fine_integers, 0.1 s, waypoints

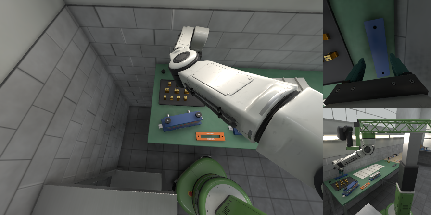R 832 -352 908, 7 -6 -100, 78 -62 9, 70. Base. Head -37 66. Camera 490 159 1491, 33 -25 -91, -60 -80 0
83221,-35175,90844,27565,13250,526,7023,0,0,0,-6481,11493

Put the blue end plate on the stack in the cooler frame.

84030,-35792,89802,27544,13290,527,7023,4,6,-1,-6513,11436
